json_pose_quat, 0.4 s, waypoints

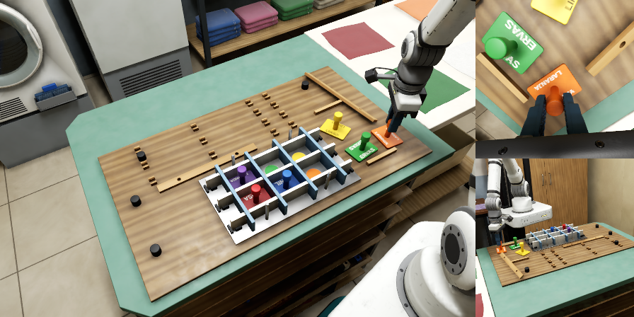R 372 -330 63, 1 -1 -100, 68 -73 1, 21. Base. Camera 119 373 719, 51 -39 -77, -65 -76 -5
{"arm": {"position": [0.372, -0.330, 0.063], "rotation": [0.004, 0.930, 0.368, 0.002], "gripper": 0.021}, "base": [0.000, 0.000, 0.000]}

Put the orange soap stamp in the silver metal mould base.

{"arm": {"position": [0.372, -0.330, 0.071], "rotation": [0.005, 0.930, 0.368, 0.002], "gripper": 0.010}}
